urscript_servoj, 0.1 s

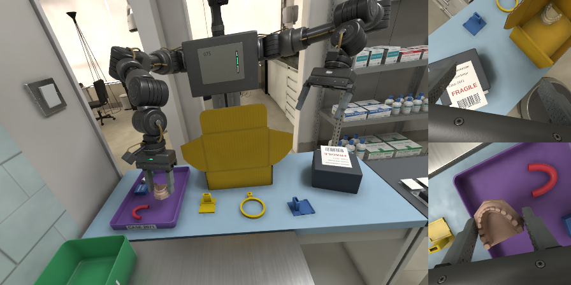R joints 100 14 -119 61 -64 9 -26, 703 -221 81, 22 -6 -97, -23 -97 1, 59. L joints 107 55 -96 105 -61 12 -88, 578 276 224, 31 -45 -84, -82 -58 0, 110. Torso joints 796. Base. Camera 1136 13 464, -87 -10 -49, -3 99 -14
servoj([1.7371, 0.2375, -2.0845, 1.0635, -1.1200, 0.1567, -0.4621]) # right
rq_move(117) # right
servoj([1.8595, 0.9534, -1.6737, 1.8374, -1.0709, 0.2137, -1.5370]) # left
rq_move(0) # left
set_torso([0.796])
set_base([0.000, 0.000, 0.0000])

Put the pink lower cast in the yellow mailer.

servoj([1.8114, 0.3487, -2.0492, 1.3743, -1.1487, 0.0804, -0.3263]) # right
rq_move(126) # right
servoj([1.8609, 0.9540, -1.6733, 1.8377, -1.0720, 0.2148, -1.5369]) # left
set_base([0.000, 0.000, -0.0002])
